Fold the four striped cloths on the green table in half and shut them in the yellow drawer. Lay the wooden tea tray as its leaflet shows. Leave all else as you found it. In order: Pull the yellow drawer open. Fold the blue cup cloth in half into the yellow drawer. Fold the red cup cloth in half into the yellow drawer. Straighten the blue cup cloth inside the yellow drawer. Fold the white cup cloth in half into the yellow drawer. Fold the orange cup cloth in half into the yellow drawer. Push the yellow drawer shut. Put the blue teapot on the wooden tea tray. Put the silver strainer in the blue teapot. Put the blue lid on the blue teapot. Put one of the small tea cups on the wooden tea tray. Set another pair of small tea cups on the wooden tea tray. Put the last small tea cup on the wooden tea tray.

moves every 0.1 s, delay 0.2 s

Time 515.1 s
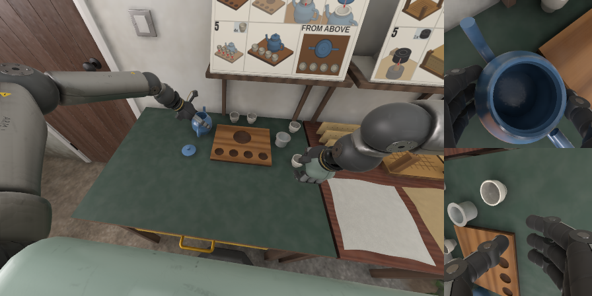C552 R568616321506591541487542410020t500480645i523518647m500518646r477518647e628527269 L474636401549583527562488423094t500559645i523453647m500447647r477449647e402545321

L504489494500495500500
L507492492500493500500
L509493490500491500500
L510494489500491500500
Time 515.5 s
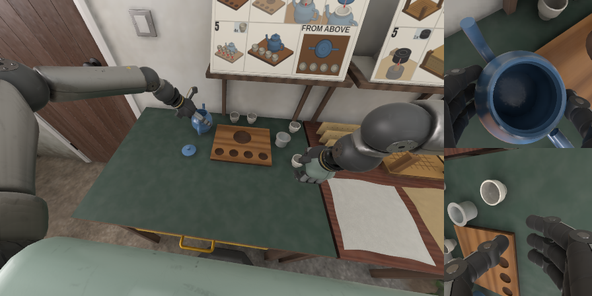C552 R568616321506591542487542410020t500480645i523518647m500518646r477518647e628527269 L475631399547583530567489426094t500559645i523453647m500447647r477449647e400542320

L512495489500491499500
L513496490500491499500
L512497491500491500500
L512498492500490500500
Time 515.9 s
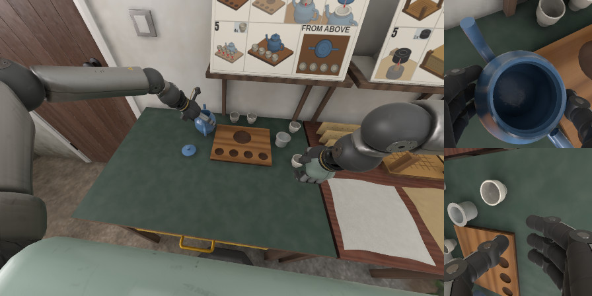C552 R568616321506591542487542410020t500480645i523518647m500518646r477518647e628527269 L480629395543583536576488437094t500559645i523453647m500447647r477449647e398541319

L512498493500489500500
L512498493500489500500
L512498493500489500500
L512499493500489500500
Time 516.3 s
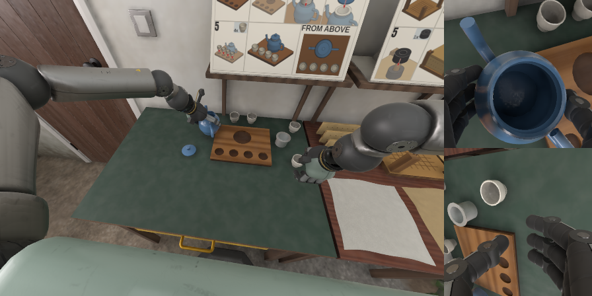C552 R568616321506591542487542410020t500480645i523518647m500518646r477518647e628527269 L485629393537583542585488449094t500559645i523453647m500447647r477449647e401541321

L512498493500489500500e518497508
L512498493500489500500
L512498493501488500500
L513498493500488500500
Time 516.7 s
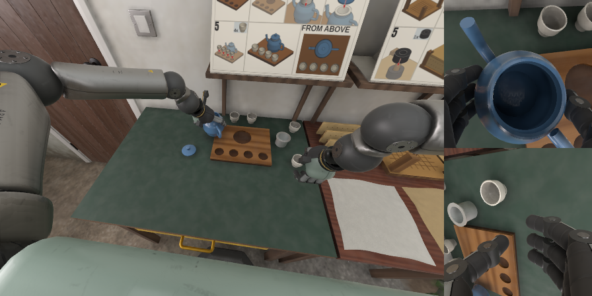C552 R568616321506591541487542410020t500480645i523518647m500518646r477518647e628527269 L490629390529583548593488464094t500559645i523453647m500447647r477449647e406540323

L512499493500488500500
L512499493500488500500
L513499493500488500500
L513498494500488500500
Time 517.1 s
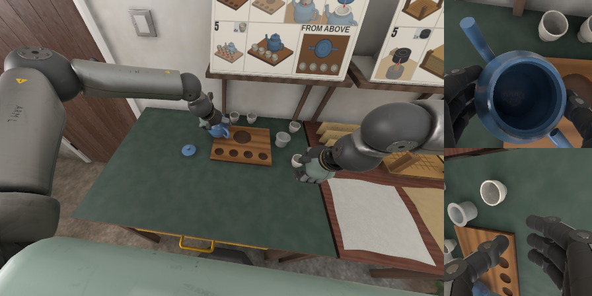C552 R568616321506591542487542410020t500480645i523518647m500518646r477518647e628527269 L495629388520583552598488482094t500559645i523453647m500447647r477449647e414539326

L513498494500488500500
L513498495500488500500
L512498495501489500500
L512498495501489500500
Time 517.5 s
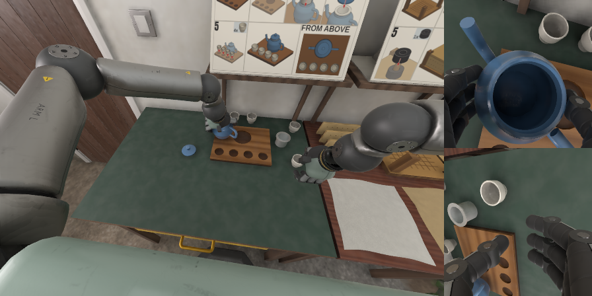C552 R568616321506591542487542410020t500480645i523518647m500518646r477518647e628527269 L501629385510583555599488500094t500559645i523453647m500447647r477449647e425540329

L513498495500489500500
L513498496500489500500
L512499496500488500500
L512499495500489500500e533496498
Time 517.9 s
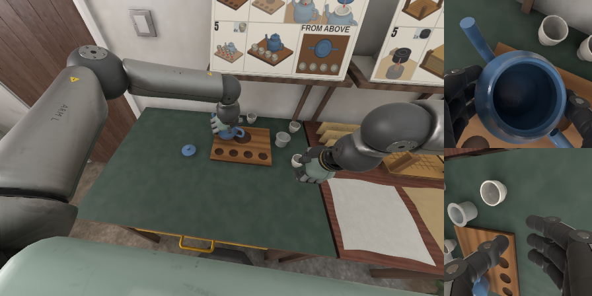C552 R568616321506591542487542410020t500480645i523518647m500518646r477518647e628527269 L506629384500583556598488517094t500559645i523453647m500447647r477449647e437541330

L512498496500490500500e534491496
L511497497501490500500e534492495
R499499499 L511498497500490500500e533492493
L511498497500490500500e532494492
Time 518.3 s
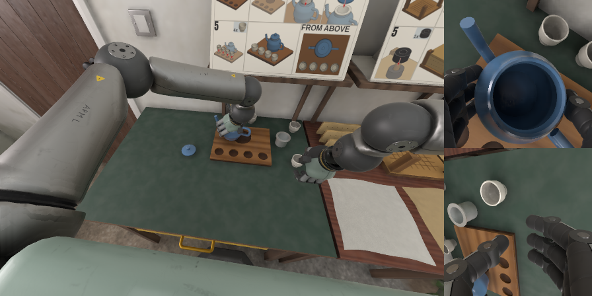C552 R568616321506591542487542410020t500480645i523518647m500518646r477518647e628527269 L511629383491583555594488533094t500559645i523453647m500447647r477449647e451539329

L511498498500491500500e531498492
L511498498500491500500e528502492
L511499499501491500500e525506492
L511500498501492500500
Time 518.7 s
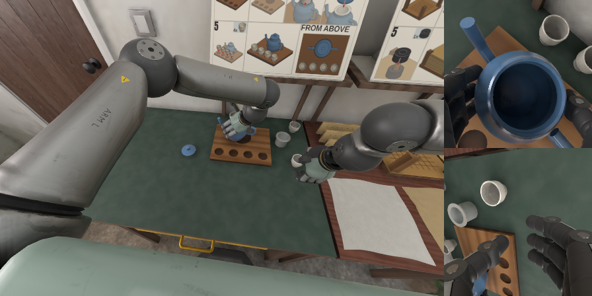C552 R568616321506591542487542410020t500480645i523518647m500518646r477518647e628527269 L516629382483583553588489546094t500559645i523453647m500447647r477449647e464537326

L510500499500493500500
L510500499500493499500
L510500499500493499500
L508499499501494500500
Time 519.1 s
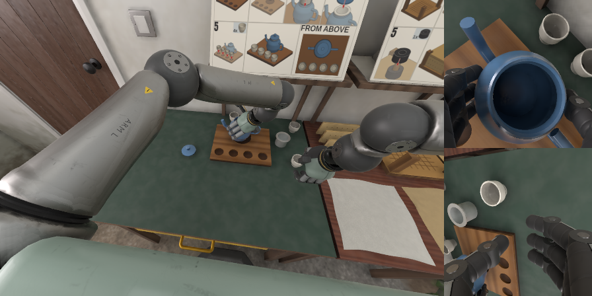C552 R568616321506591541487542410020t500480645i523518647m500518646r477518647e628527270 L521630382476583551582489556094t500559645i523453647m500447647r477449647e475540322

L504499498
L500499498500499500500
L498498499
hold
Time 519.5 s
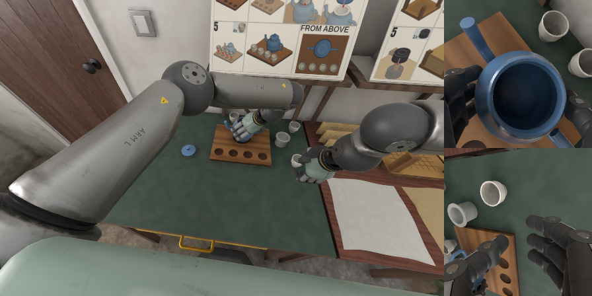C552 R568616321506591542487542410020t500480645i523518647m500518646r477518647e627527270 L524631382473583550578488562094t500559645i523453647m500448647r477449647e482543319

hold
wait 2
L498497499
hold
L498498499
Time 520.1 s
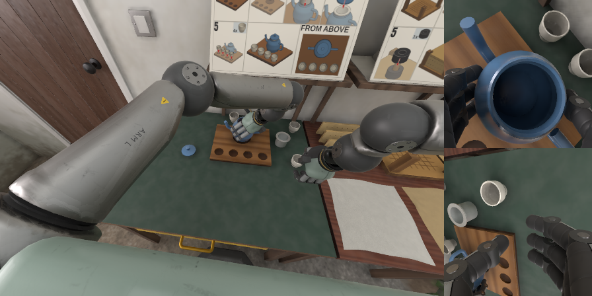C552 R568616321506591542487542410020t500480645i523518647m500518646r477518647e627527270 L524630382473583549577488562094t500559645i523453647m500448647r477449647e482543319

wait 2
L499499499
L499500499
L499501498
L499502498
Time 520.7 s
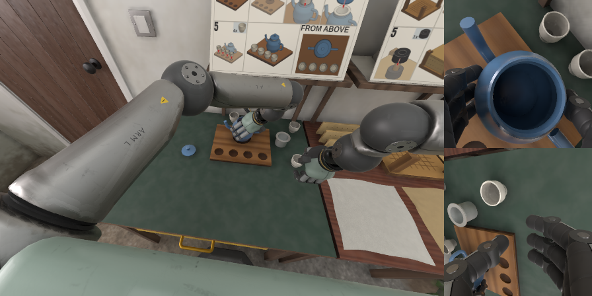C552 R568616321506591542487542410020t500480645i523518647m500518646r477518647e628527270 L524630382473583549577488562094t500559645i523453647m500448647r477449647e482543319

L499502499
L499501499
L499501498
L498502498
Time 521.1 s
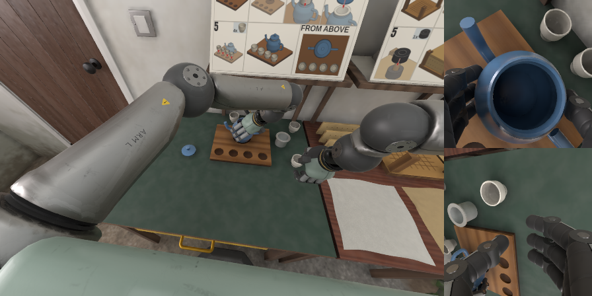C552 R568616321506591542487542410020t500480645i523518647m500518646r477518647e628527270 L524632382473583549577488562094t500559645i523453647m500448647r477449647e482544319

L498502499
L499501499
L499501498
L499502498
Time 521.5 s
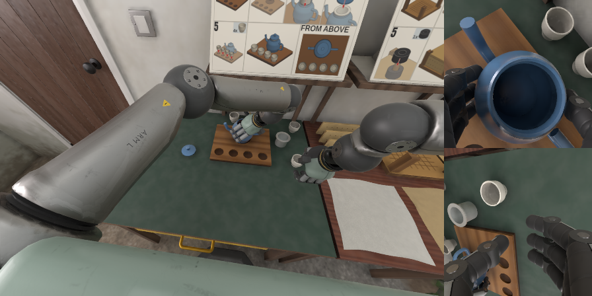C552 R568616321506591542487542410020t500480645i523518647m500518646r477518647e628527270 L524633382473583549577488562094t500559645i523453647m500447647r477449647e482545319

L499502499
L499502499
L499498498
hold
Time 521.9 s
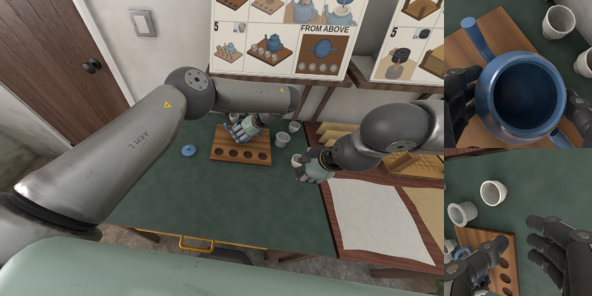C552 R568616321506591542487542410020t500480645i523518647m500518646r477518647e628527270 L524634382473583549577488562094t500559645i523453647m500448647r477449646e483546319

hold
hold
hold
hold
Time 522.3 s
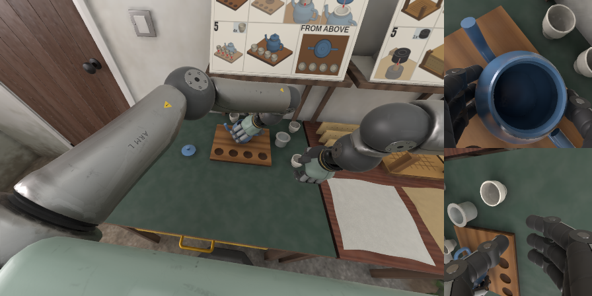C552 R568616321506591541487542410020t500480645i523518647m500518646r477518647e628527270 L524634382473583549577489562094t500559645i523453647m500448647r477449646e482546319

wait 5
L499499499t500483501i500508500m500508500r500508500
Lt500497500i500501500m500501500r500501500
Lt500501500i500499500m500499500r500499500
hold
Lt500501500i500499500m500499500r500499500
Li500499500m500499500r500499500
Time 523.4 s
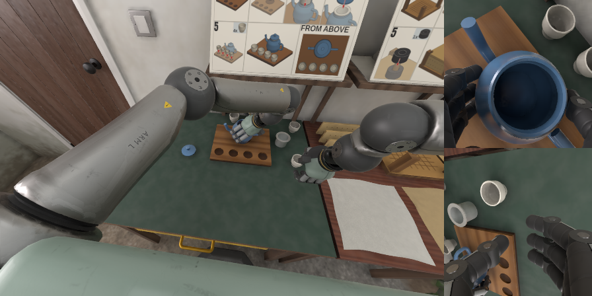C552 R568616321506591542487542410020t500480645i523518647m500518646r477518647e628527270 L524634382473583549577488562096t500561644i523452647m500447646r477448646e483546319

Lt500503500i500495500m500496500r500496500
Lt500505500i500489500m500493500r500492500
Lt500507500i500486500m500490500r500490500
Lt500507500i500485500m500489500r500489500
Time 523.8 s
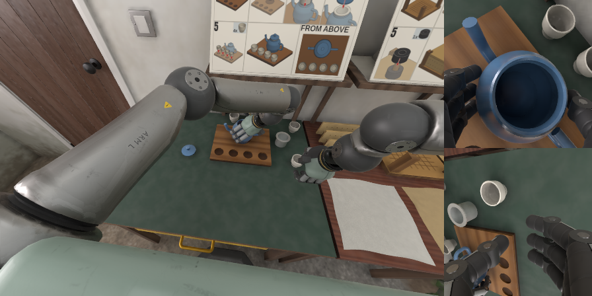C552 R568616321506591542487542410020t500480645i523518647m500518646r477518647e628527270 L524634382473583549577488562099t500563644i523451647m500446647r477447646e483546319

Lt500507501i500487500m500489500r500489500
Lt500507501i500490500m500492500r500491500
Li500493500m500494500r500493500
Lt500502500
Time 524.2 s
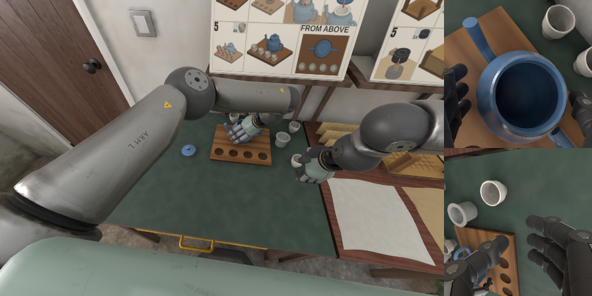C552 R568616321506591542487542410020t500480645i523518647m500518646r477518647e628527270 L524634382473583549577488562120t500570644i523434647m500433647r477434647e483546319

hold
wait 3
Rt500499501i500502501m500502501r500502501
Rt500487505i500518504m500513504r500517504
Rt500472506i500545503m500532505r500545503
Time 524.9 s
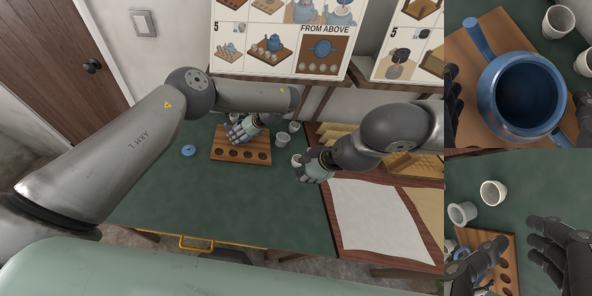C552 R568616321506591542487542410020t500480645i523518647m500518646r477518647e628527270 L524634382473583549577488562126t500574645i523427647m500427647r477427646e483546319

Rt500456502i500569490m500547501r500569490
Rt500453496i500561484m500545496r500562484
Ri500539484
Rt500479495i500518490r500518489
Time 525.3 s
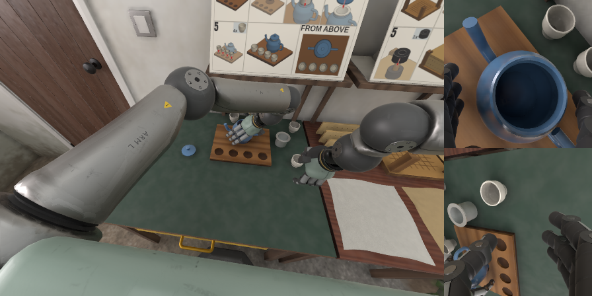C552 R568616321506591542487542410067t500459651i523556651m500544652r477556651e628527270 L524634382473583549577488562126t500574645i523427647m500427647r477427646e483546319

Rt500490497i500511492r500511492
Rt500496499i500509493r500508494
R499499499500499499500t500501499m500497500r500507495 L499498498
R500499500501497498500t500506500m500493500 L501494496
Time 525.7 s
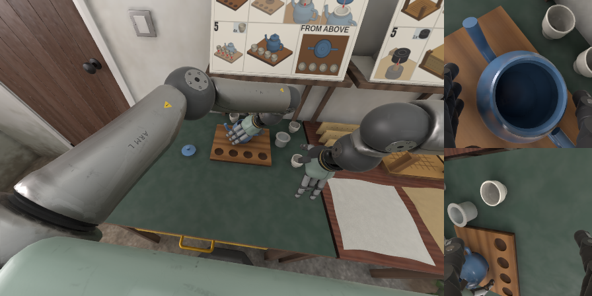C552 R568616321506591542487542410126t500426646i523596634m500573647r477596634e628527270 L524634382473583549577488562126t500574645i523427647m500427647r477427646e483546319

R501498500501495497500t500509500m500490500 L503490494
R501498500501494497500t500511500m500490500 L503488493
R501498501502493497500t500510500m500490500 L502488493
R501498501502493497500t500508500m500489500 L502488493
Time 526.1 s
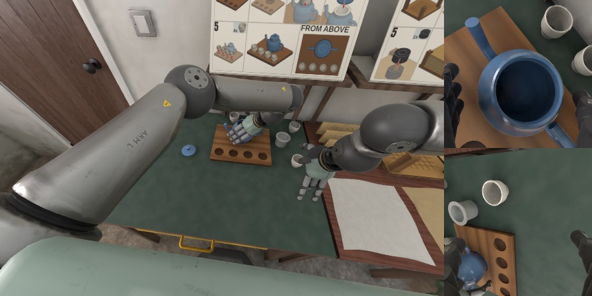C552 R568616321507590542492543410119t500430645i523603629m500567647r477603629e628527269 L525632381473583549577488562126t500574645i523427647m500427647r477427646e483544319

R501498501501493496500t500506499m500490500 L503488492
R500498501501492496500t500506499m500496500 L502487491e504489496
R500498502502492496500t500506499m500496500 L500486490500501500500e502483496
R501498502502492496500t500501500 L500485489501504501500e498481497
